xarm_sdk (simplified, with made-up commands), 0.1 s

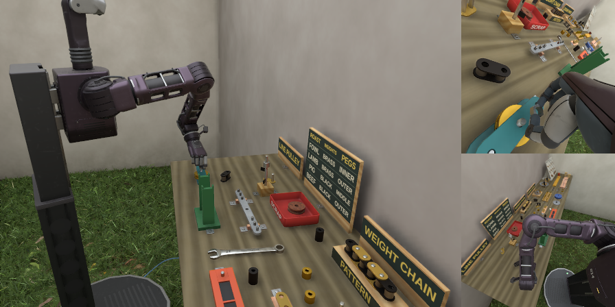R 415 -101 54, 0 0 -100, -5 -100 0, 6, tips 14 26 90, 15 51 91, 5 38 53, -9 35 47, -18 35 43. Base. Camera -107 -1163 593, 49 79 -37, 85 -53 0
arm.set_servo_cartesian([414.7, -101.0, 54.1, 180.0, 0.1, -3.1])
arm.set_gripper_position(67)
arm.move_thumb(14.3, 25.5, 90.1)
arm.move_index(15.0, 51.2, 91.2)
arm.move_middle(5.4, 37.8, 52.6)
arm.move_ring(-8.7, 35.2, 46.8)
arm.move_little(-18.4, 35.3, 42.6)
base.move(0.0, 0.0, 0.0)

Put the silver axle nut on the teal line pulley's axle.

arm.set_servo_cartesian([419.5, -87.6, 53.6, 180.0, 0.1, 4.8])
arm.set_gripper_position(0)
arm.move_thumb(14.7, 32.2, 87.6)
arm.move_index(16.0, 45.7, 88.3)
arm.move_middle(5.4, 37.3, 53.3)
arm.move_ring(-8.9, 35.4, 46.6)
arm.move_little(-18.1, 35.3, 42.5)
base.move(0.1, -0.3, 0.0)
